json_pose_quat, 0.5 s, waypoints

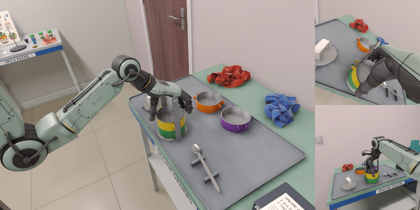R 532 -69 95, 0 -1 -100, 94 -35 0, 115, tips 20 -12 148, 28 121 151, 5 125 150, -16 124 146. Base. Camera 129 -539 604, 48 63 -61, 73 -67 -12
{"arm": {"position": [0.532, -0.069, 0.095], "rotation": [0.003, 0.823, 0.568, -0.003], "gripper": 0.115, "thumb": [0.020, -0.012, 0.148], "index": [0.028, 0.121, 0.151], "middle": [0.005, 0.125, 0.150], "ring": [-0.016, 0.124, 0.146]}, "base": [0.000, 0.000, 0.000]}

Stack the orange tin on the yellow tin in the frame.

{"arm": {"position": [0.554, -0.072, 0.126], "rotation": [0.003, 0.810, 0.586, -0.002], "index": [0.027, 0.124, 0.149], "ring": [-0.016, 0.125, 0.146]}}
